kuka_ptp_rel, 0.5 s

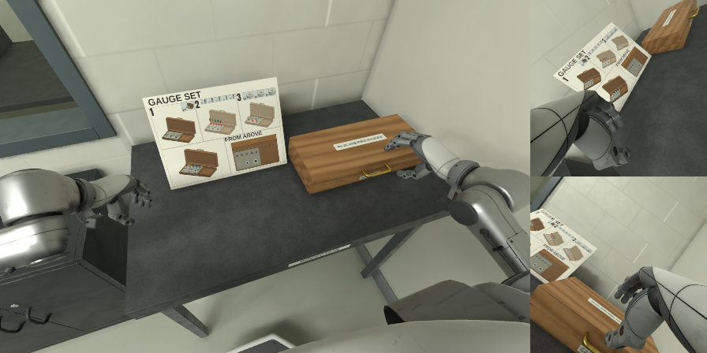R joints -29 41 22 133 47 -34 4, 452 -505 189, 57 5 -82, 81 7 58, 58, tips 12 14 135, 25 88 136, 6 88 136, -12 89 131. L joints 50 69 -73 135 36 -54 55, 526 178 152, 0 0 -100, -82 57 0, 36, tips 14 -24 134, 25 -77 135, 6 -77 136, -11 -77 131. Torso joints 836. Base. Head -18 50. Camera 126 -24 670, 61 -20 -77, -31 -95 0

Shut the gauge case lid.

END
